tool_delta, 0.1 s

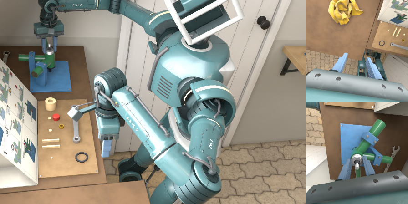R -296 904 1326, 0 100 0, -85 0 -52, 33. L -15 747 684, 0 100 0, -24 0 97, 56. Base. Camera 1040, 10 64 76, 99 -16 0

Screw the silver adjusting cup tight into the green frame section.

R501500500500500516468 L500500500 B500500500
